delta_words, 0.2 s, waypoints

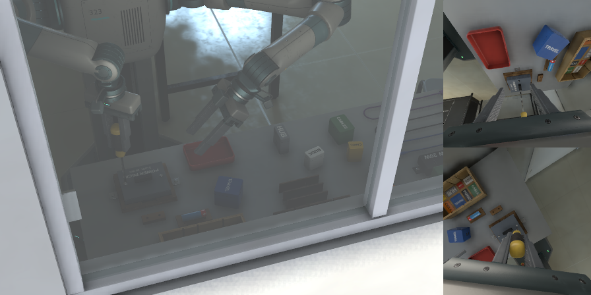R -273 1259 1289, -1 100 1, -92 -1 39, 29. L -83 1311 1353, -64 75 -19, 28 0 -96, 70. Base. Camera 1446, -1 70 71, 100 1 0

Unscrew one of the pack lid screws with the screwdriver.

R down 1 away 1 cw 38 close 29 L up 1 tipaway 0 B500500500
